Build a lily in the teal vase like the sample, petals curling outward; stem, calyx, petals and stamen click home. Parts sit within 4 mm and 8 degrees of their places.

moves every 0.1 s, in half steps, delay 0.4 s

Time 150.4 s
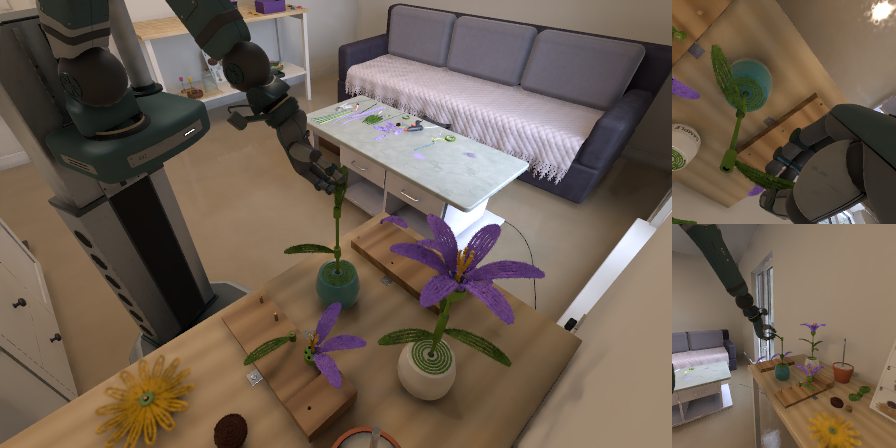C542 R500587373578526443497592538012t515534624i524560625m507561625e407480416

R500524500486492492500
R500534500492494496500
R498544500496498498500
R498548500
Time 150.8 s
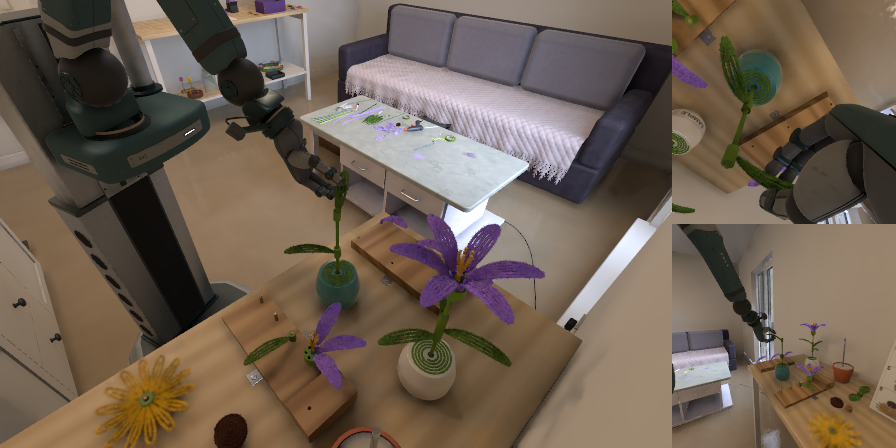C542 R500590374584512447503596527012t515534624i524560625m507561625e411481414

R500548500
R500546500
R500542500
R500534500
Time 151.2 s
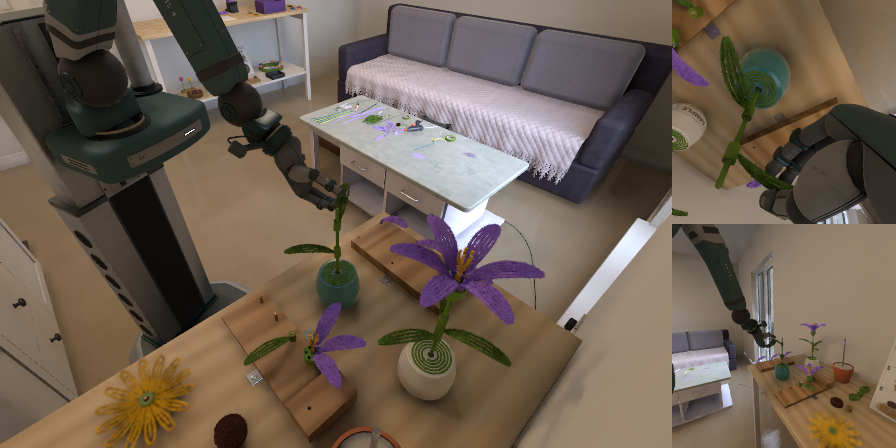C542 R500598374585510448504597524012t515534624i524560625m507561625e418486411

R500522500
hold
hold
hold
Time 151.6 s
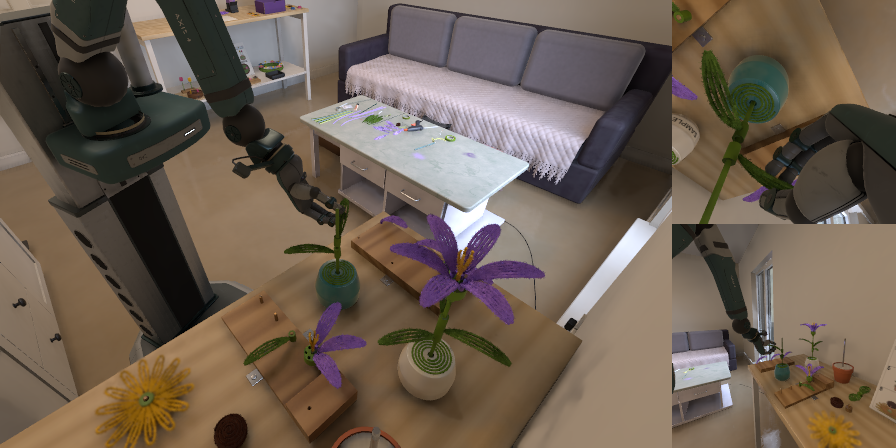C542 R500606374585510448504597524012t515534624i524560625m507561625e425491409

Rt500488500i500512500m500512500
Rt500483500i500517500m500517500
hold
hold
hold
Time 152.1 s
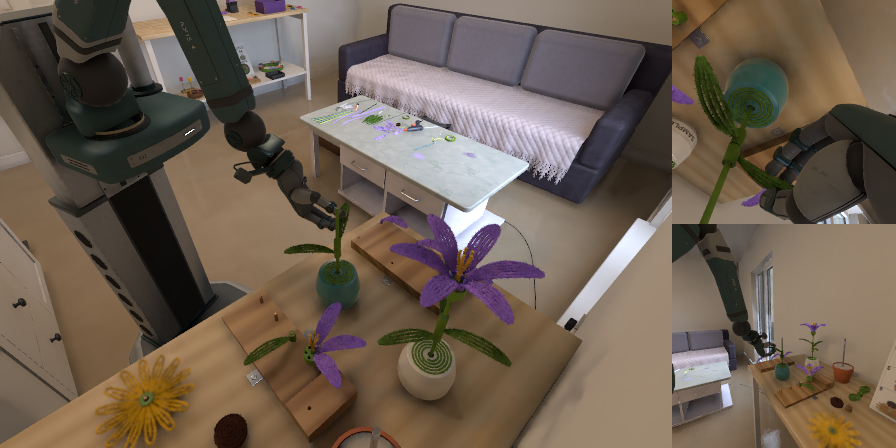C542 R500608374585510448504597524013t515533624i524560625m507561625e426491408

hold
hold
hold
hold
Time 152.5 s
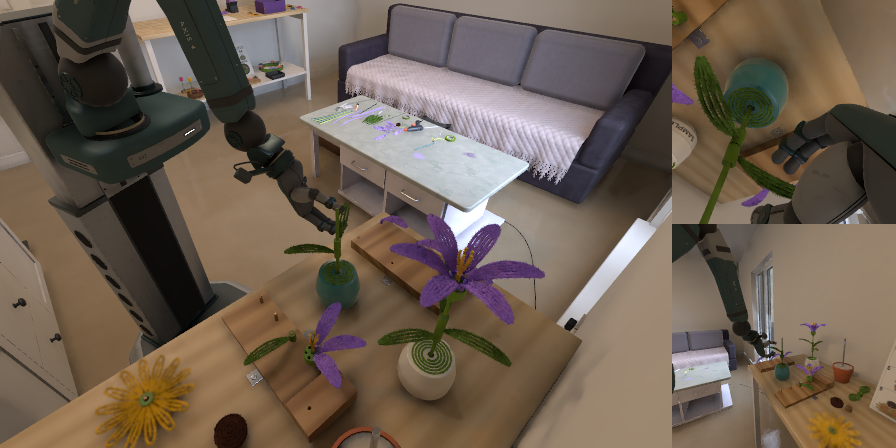C542 R500608374585510448504597524045t515517624i524577625m507577625e426491408

hold
R494498504
R484496510
R474494516500498500500
R468492520502500502500
R472492520508502508500
R486492516516506516500
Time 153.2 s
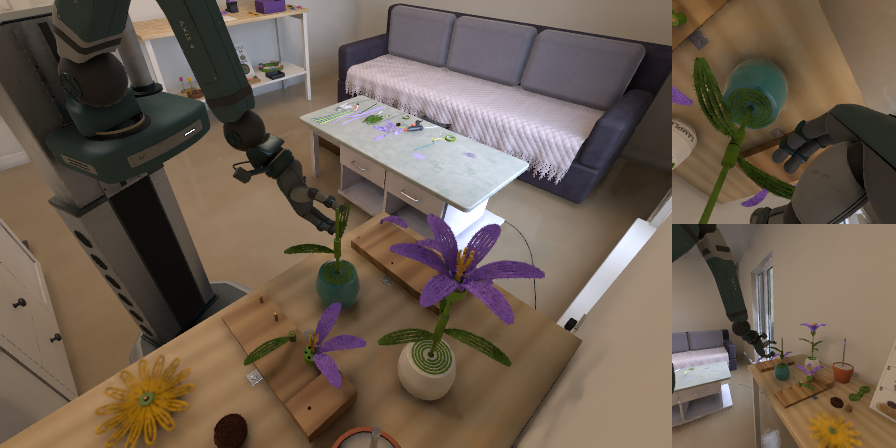C542 R499607374585510448503597525046t515517624i524577625m507577625e425491409

R496494510520510522500
R500494508522512524500
R500494510522512526500
R500494510520512526500
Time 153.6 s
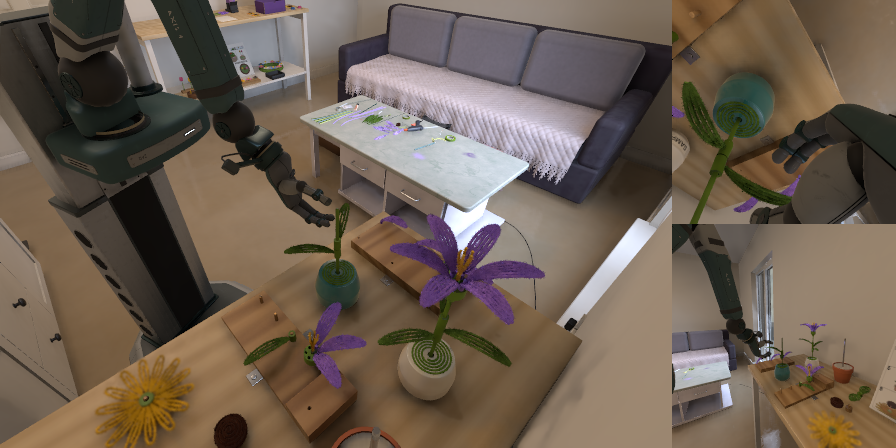C542 R493606378583518448498595530046t515517624i524577625m507578625e420487411

R502494510520514526500
R502494510520514526500
R502494510518514528500
R500496510516516528500
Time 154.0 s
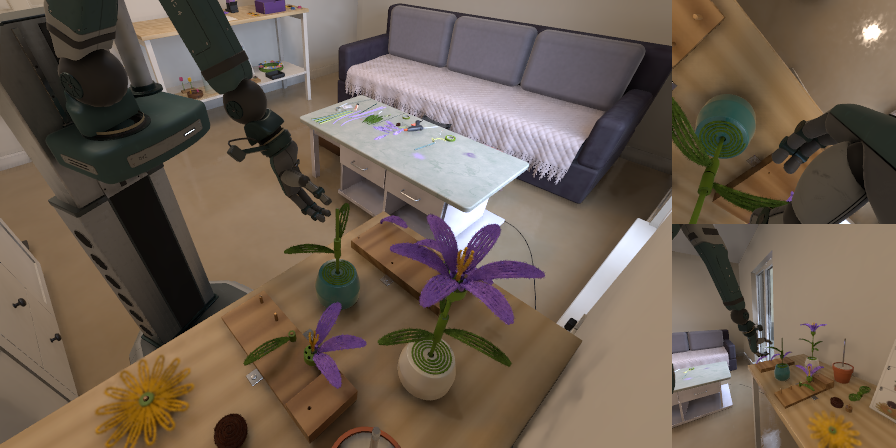C542 R493606380574540445485588544046t515517624i524577625m507578625e416484414

R500502508514514526500
R502514506510512520500
R502524504508508514500
R500532504
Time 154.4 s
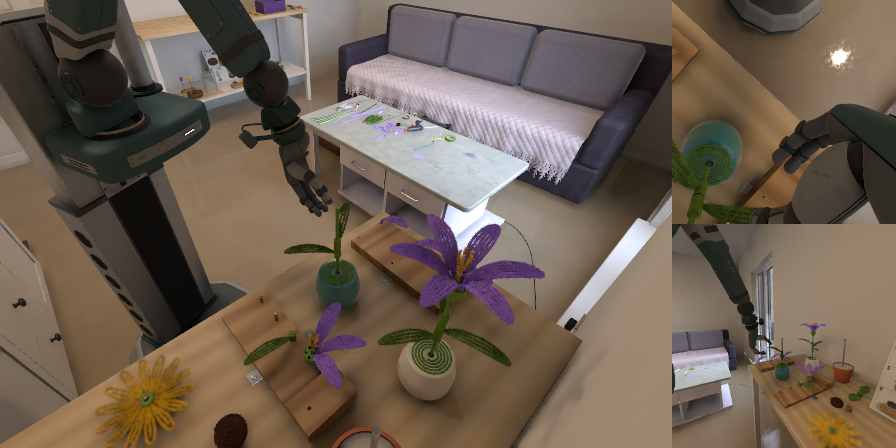C542 R492605382558560445474578557046t515517624i524577625m507578625e417484414

R500526502
R498514500500500500500
R508502500
R524500500502502502500
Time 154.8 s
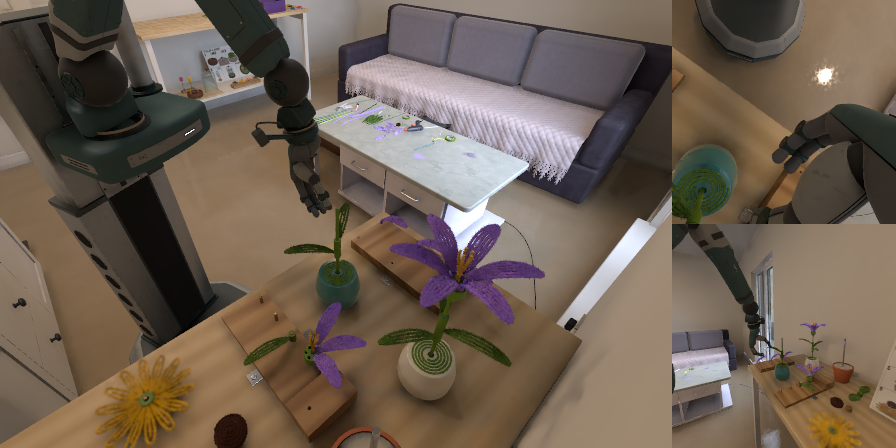C542 R492610383547569445470571563046t515517624i524577625m507578625e422488413

R540500496502504504500
R554498493504506508500
R558496487504510508500
R556496479504512510500
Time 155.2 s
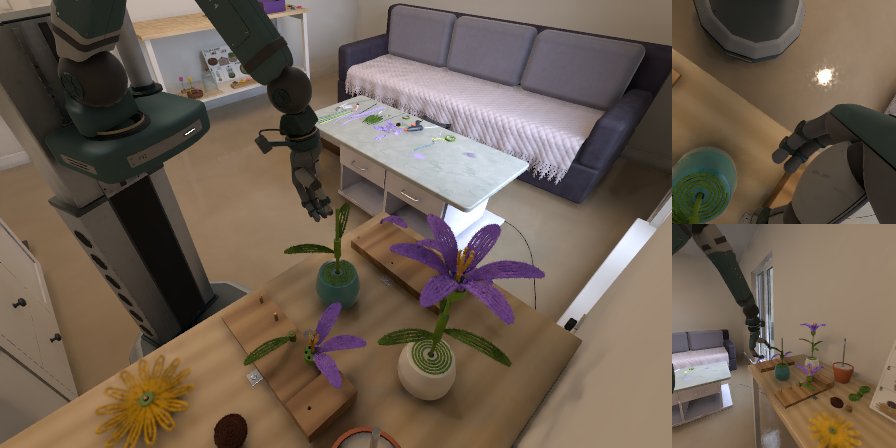C542 R494612383547569445470571564046t515517624i524577625m507578625e425489413

R550498470504514510500
R544498464504516510500
R536498458504518508500
R528498456504518508500
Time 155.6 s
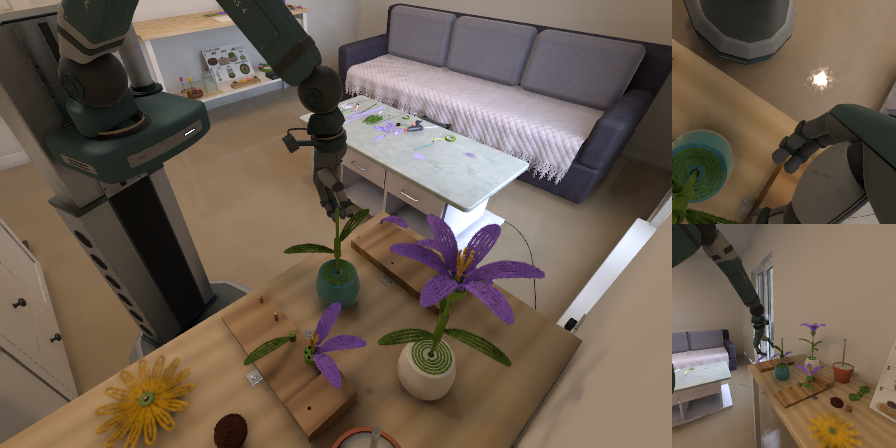C542 R505611381539574444470567568046t515517624i524577625m507578625e432495411

R518498456504518508500
R510498456504518508500
R504498460502516506500
R500498464502514504500
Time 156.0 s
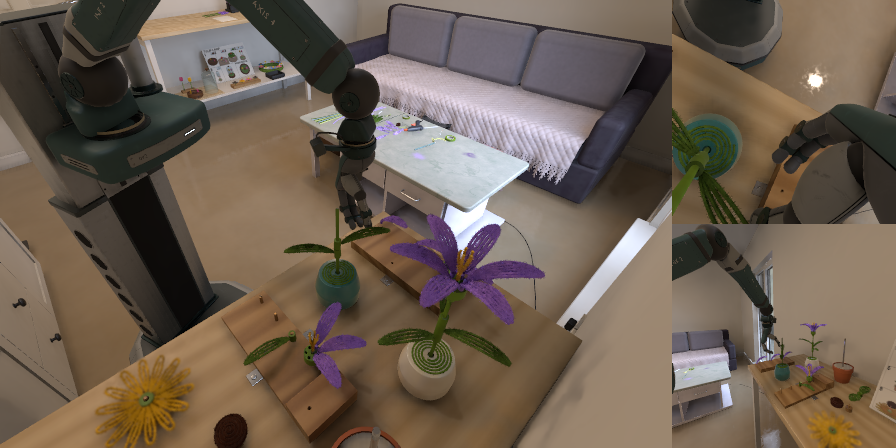C542 R512611372526578443474563573046t515517624i524577625m507578625e439504406

R496498472502512504500
R494500476502510504500
R494500480502508504500
R494498482502508504500
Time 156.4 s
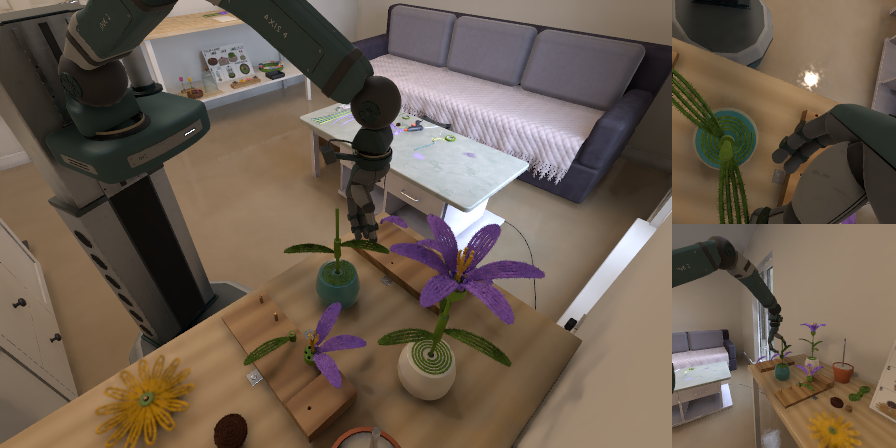C542 R513611364516580442479560577046t515517624i524577625m507578625e442509402

R496498488
hold
R502494502
R510484508
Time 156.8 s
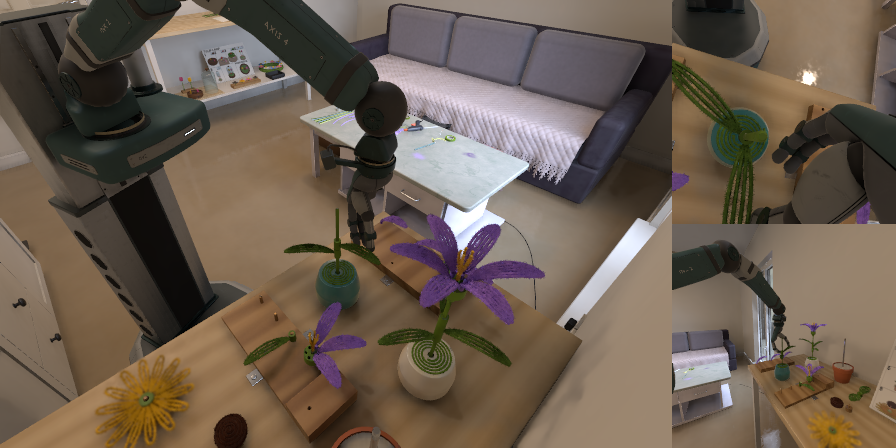C542 R512611360509581442483559579046t515517624i524577625m507578625e443511399

R512474510500498500500
R510468508
R504472506500498500500
hold
